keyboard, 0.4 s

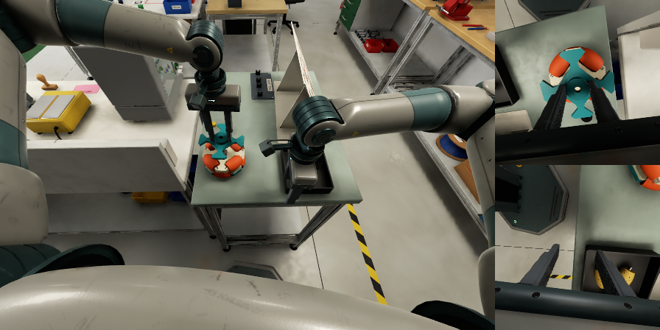R 122 502 255, 0 100 0, 5 0 100, 69. L -82 443 401, 0 100 0, -100 0 5, 43. Base. Head 8 56. Camera 590, 0 83 56, 100 0 0

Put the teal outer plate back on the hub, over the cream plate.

L> f17 s1 x10
